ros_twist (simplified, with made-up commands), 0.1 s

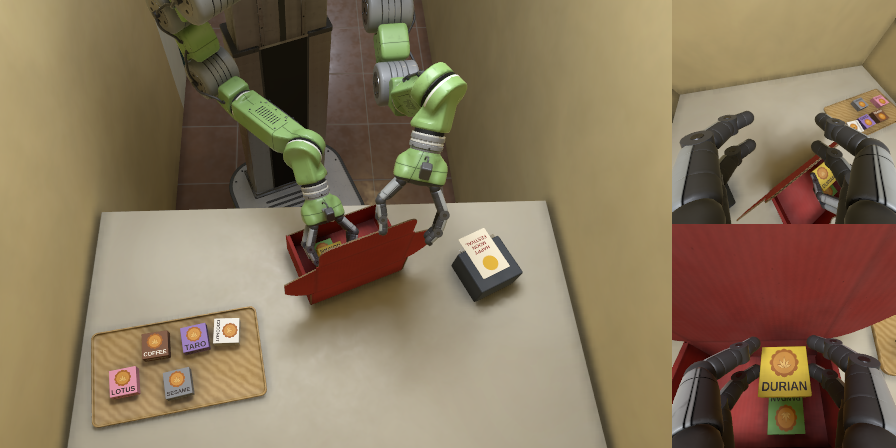R 515 -100 128, 75 -1 -66, -1 -100 0, 51, tips 18 -33 146, 18 34 147, -18 35 146, -18 -35 147. L 612 -12 389, 63 -44 -64, -57 -82 0, 68, tips 18 42 147, 18 -42 147, -18 -42 147, -18 42 147. Base. Camera 934 -337 1288, -38 21 -90, 39 92 5

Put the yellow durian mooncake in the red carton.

right_twist: {linear: {x: 0.040, y: 0.003, z: -0.120}, angular: {x: 0.00, y: 0.00, z: 0.00}}
right_gripper: {position: 0.051}
right_thumb: {thumb_x: 0.000, thumb_y: 0.000, thumb_z: 0.000}
right_index: {index_x: 0.000, index_y: 0.000, index_z: 0.000}
right_middle: {middle_x: 0.000, middle_y: 0.000, middle_z: 0.000}
right_ring: {ring_x: 0.000, ring_y: 0.000, ring_z: 0.000}
left_twist: {linear: {x: 0.000, y: 0.000, z: 0.000}, angular: {x: 0.00, y: 0.00, z: 0.00}}
left_gripper: {position: 0.068}
left_thumb: {thumb_x: 0.000, thumb_y: 0.000, thumb_z: 0.000}
left_index: {index_x: 0.000, index_y: 0.000, index_z: 0.000}
left_middle: {middle_x: 0.000, middle_y: 0.000, middle_z: 0.000}
left_ring: {ring_x: 0.000, ring_y: 0.000, ring_z: 0.000}
cmd_vel: {linear: {x: 0.000, y: 0.000}, angular: {z: 0.00}}
